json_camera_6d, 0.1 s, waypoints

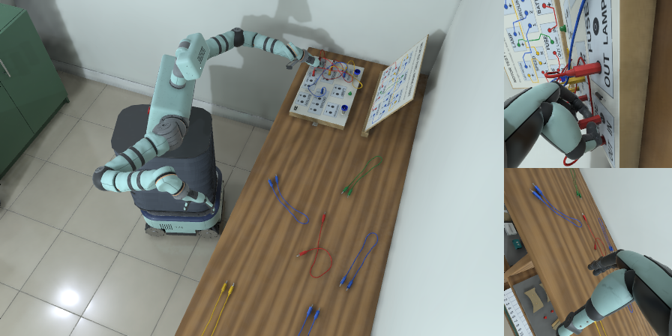R -196 153 1641, -1 69 73, 100 4 -3, 81, tips 13 -10 103, 18 89 104, 3 90 105. L 342 -536 2296, 43 -13 89, -84 -42 34, 1, tips 14 -28 90, 15 -46 92, 6 -38 52. Base. Camera 1621, -1 -57 -82
{"right": {"position": [-0.196, 0.153, 1.641], "rotation": [0.051, -0.724, 0.687, 0.999, 0.043, -0.028], "gripper": 0.081, "thumb": [0.013, -0.010, 0.103], "index": [0.018, 0.089, 0.104], "middle": [0.003, 0.090, 0.105]}, "left": {"position": [0.342, -0.536, 2.296], "rotation": [-0.335, 0.897, 0.288, -0.839, -0.423, 0.341], "gripper": 0.001, "thumb": [0.014, -0.028, 0.090], "index": [0.015, -0.046, 0.092], "middle": [0.006, -0.038, 0.052]}, "base": [0.000, 0.000, 0.000]}

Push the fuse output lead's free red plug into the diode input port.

{"right": {"position": [-0.195, 0.153, 1.641], "rotation": [0.050, -0.724, 0.688, 0.999, 0.043, -0.028], "gripper": 0.081, "thumb": [0.013, -0.010, 0.103], "index": [0.018, 0.089, 0.104], "middle": [0.003, 0.090, 0.105]}, "left": {"position": [0.342, -0.532, 2.307], "rotation": [-0.341, 0.896, 0.285, -0.840, -0.426, 0.337], "gripper": 0.001, "thumb": [0.018, -0.050, 0.076], "index": [0.021, -0.026, 0.075], "middle": [0.006, -0.038, 0.052]}, "base": [0.000, 0.001, 0.000]}
